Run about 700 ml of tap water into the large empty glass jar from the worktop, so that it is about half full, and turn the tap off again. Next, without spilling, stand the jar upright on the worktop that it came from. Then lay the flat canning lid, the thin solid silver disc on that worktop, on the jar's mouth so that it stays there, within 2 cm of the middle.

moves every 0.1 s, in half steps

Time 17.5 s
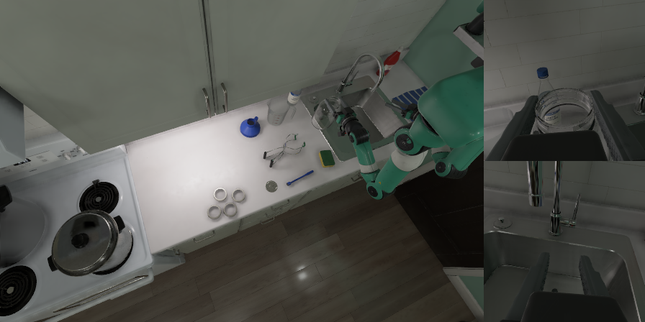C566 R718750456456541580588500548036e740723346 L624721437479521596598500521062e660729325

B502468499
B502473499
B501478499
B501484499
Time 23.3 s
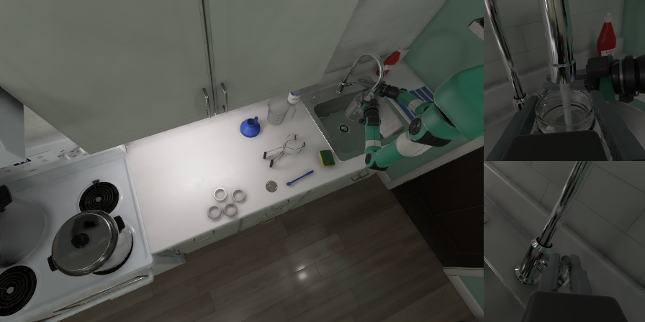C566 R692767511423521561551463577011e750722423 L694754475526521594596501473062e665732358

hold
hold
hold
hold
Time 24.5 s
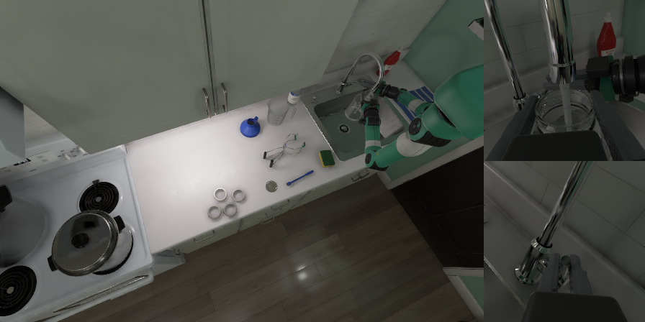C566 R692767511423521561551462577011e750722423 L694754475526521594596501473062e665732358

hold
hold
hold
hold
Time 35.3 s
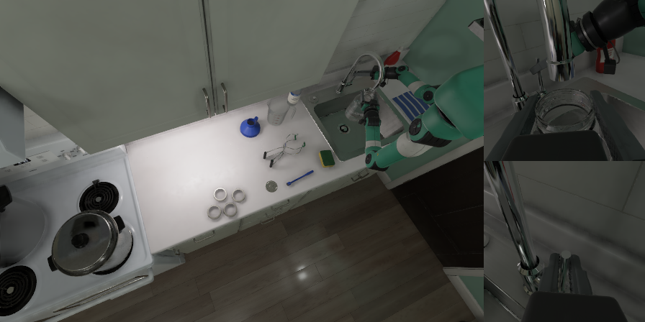C566 R688764523429552548559506580011e745711438 L694754475526521594596500473062e665732358

hold
hold
hold
hold
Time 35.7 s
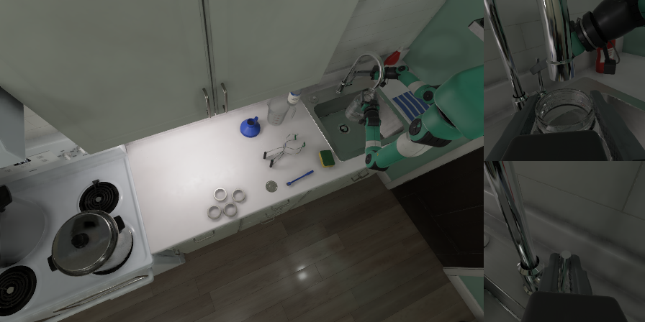C566 R688764523429552548559506580011e745711438 L694754475526521594596500473062e665732358

hold
hold
hold
R500498512497502501525
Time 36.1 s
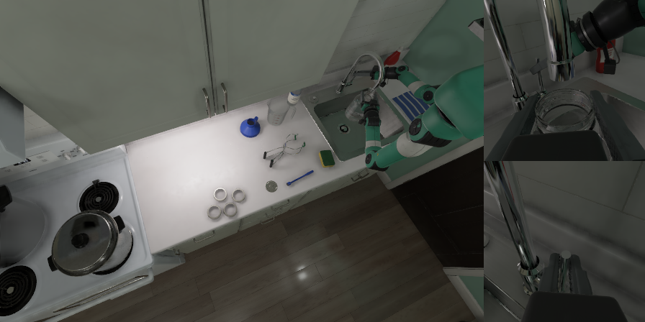C566 R688764523429552548559506580011e745711438 L694754475526521594596500473062e665732358

hold
hold
hold
L498496499
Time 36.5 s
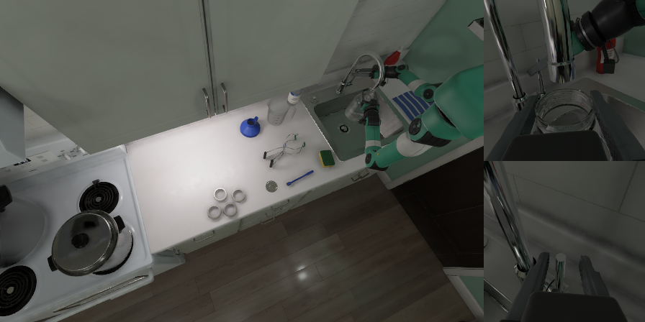C566 R688764524430552548560507580036e745710439 L694754475526521594596500473062e665732358

L494494499
L487492495
L475494491
R501500498 L465492485
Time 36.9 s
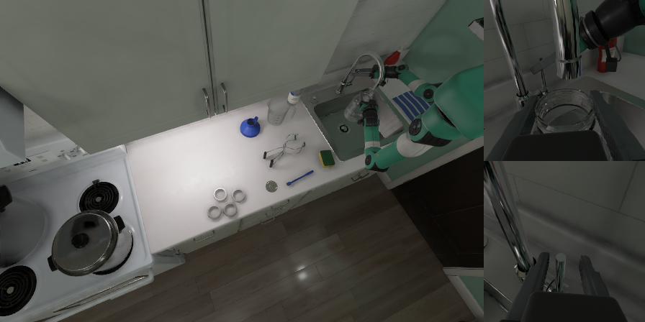C566 R688764524430552548560508580036e745710439 L691754474526522594596500473062e664732356

R511498492502502501500 L452488480502498501500
R523498483506502501500 L441482474502494501500
R545498468510502503500 L431472468503488499500
R563494457513502505500 L424464464503482499500
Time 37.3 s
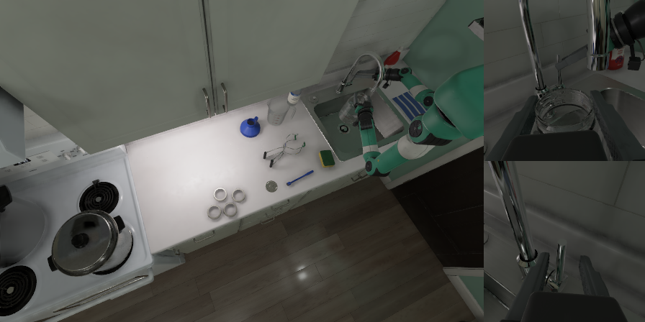C566 R693764520430550551561505579036e748716433 L680751468522522595597500477062e663732350

R579490446514506503500 L418454459504478500500
R586486440514510503500 L418448454504474500500
R593484440513518505500 L417438451503472499500
R596480439510526506500 L418432450503470499500
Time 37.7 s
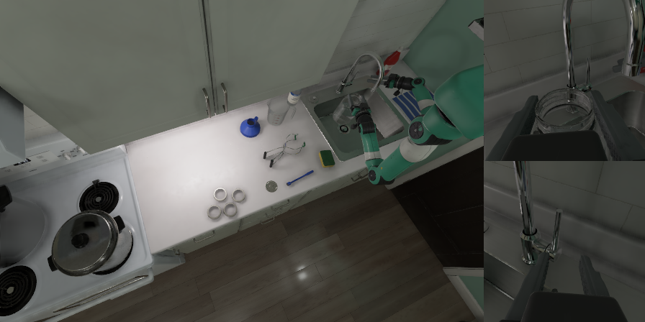C566 R710761509433543561567500574036e755727414 L665742460507523597600501493062e664731340

R591478432508530507500 L416426446504470497500
R581476424506530506500 L417424444504472500500
R561476412503526504500 L425426446504476500500
R540474401501520503500 L432432450504478500500
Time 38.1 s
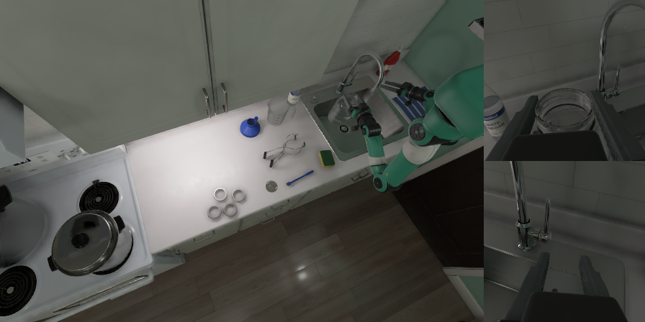C566 R724757494444540573579500561036e757732391 L651729450491522597600501509062e667729332

R524474392500516500500 L443442459504482500500
R515474387500512500500 L454452467503486499500
R510474389500510500500 L467464477503490499500
R509476395500508500500 L477474485503492499500
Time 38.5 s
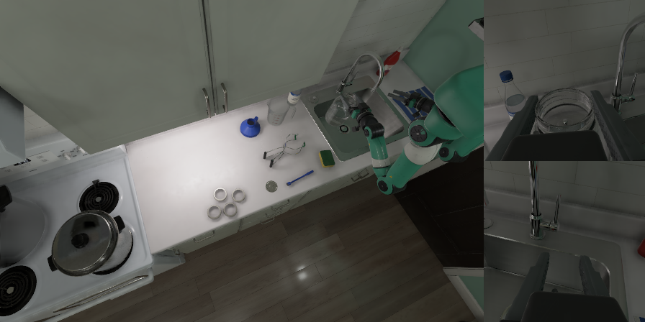C566 R727752473451541577584500554036e756729368 L643722444483522596599501517062e671728329

R508480417500508500500 L486484492
R504486443
R501492470
hold
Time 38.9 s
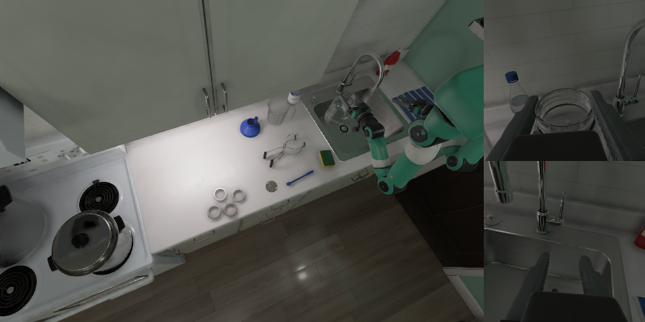C566 R728750463453541578586500552036e756724354 L642721443482522596598501519062e671728329

hold
hold
hold
hold
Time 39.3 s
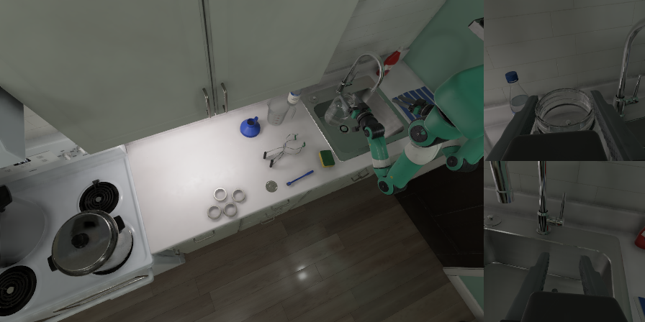C566 R728750463453541578586500552036e755724354 L642721443482522596598501519062e671728329

hold
R497502501
hold
hold
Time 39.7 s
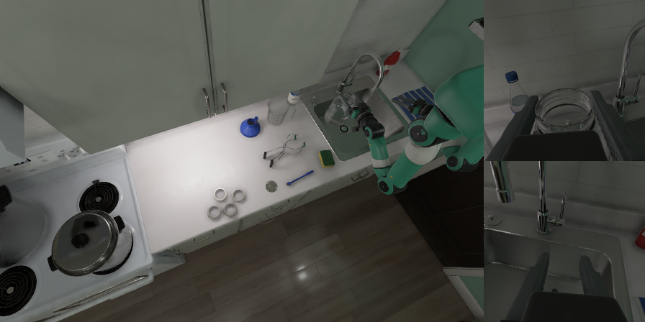C566 R728750463453541578586500552036e756724354 L642721443482522596598501519062e671728329

hold
hold
B499504500
B497509500
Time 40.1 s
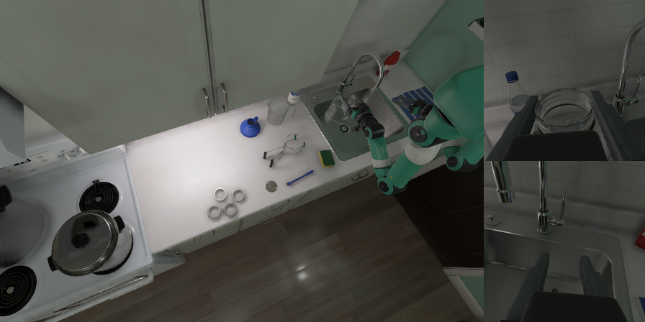C566 R727750462453541578586500552036e755724354 L641721443482521596598500519062e671728329

R497500501 L497494498502500501500 B495516500
B492523500
B490530500
L498496499 B488536500
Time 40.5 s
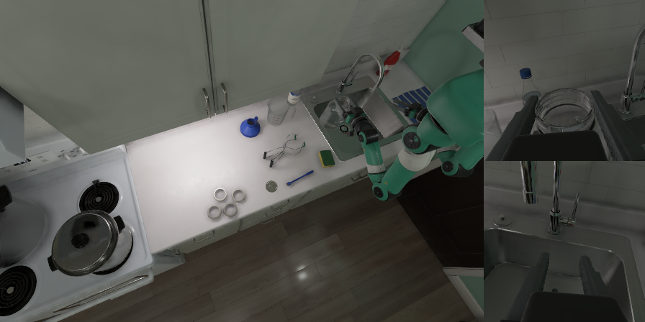C566 R718750455453541578586500552036e748724348 L632721435482521596598500519062e663728323

B487541500
B485546500
B483551500
B481556500
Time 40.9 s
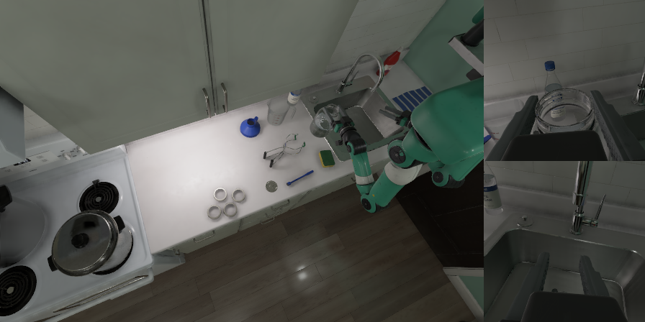C566 R702750442453541578586500552036e732724335 L616722422482521596598500519062e648728310

B480560499
B480563499
B479566500
B478568500
